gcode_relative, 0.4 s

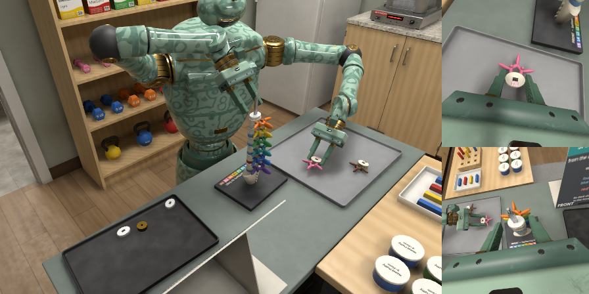R 492 -47 1050, 63 27 -73, 39 -92 -1, 55. L 525 208 795, 26 -63 -73, -93 -38 -1, 39. Base. Camera 1227 -463 1503, -75 32 -58, 40 91 -1

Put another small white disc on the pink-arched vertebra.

T1 G91 G1 X-24.5 Y-58.8 Z15.4 A-2.2 B4.2 C3.7 S48.3
T2 G91 G1 X49.4 Y-30.3 Z66.2 A-2.4 B-0.9 C14.3 S29.2
